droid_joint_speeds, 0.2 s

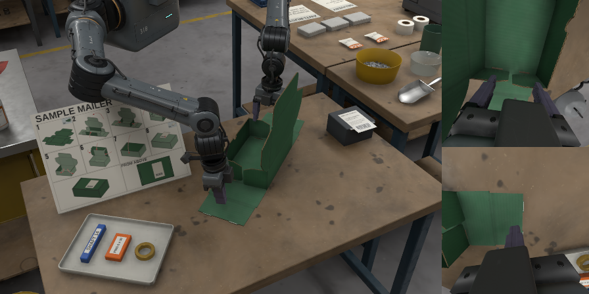R joints 90 49 -112 85 -62 1 109, 546 -341 64, 10 7 -99, 29 -96 -3, 0. L joints 89 17 -104 87 -71 2 76, 493 47 88, -1 -8 -100, -100 -10 2, 80. Torso joints 420. Base. Camera 1081 -1152 1002, -43 66 -61, 85 53 -2

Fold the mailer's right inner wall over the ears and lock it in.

[-0.20, -0.17, 0.01, -0.68, -0.08, 0.06, 0.27, 1.00, 0.00, 0.00, 0.00, 0.00, 0.00, 0.00, 0.00, 0.15, 0.000, 0.000, 0.000, 0.00]
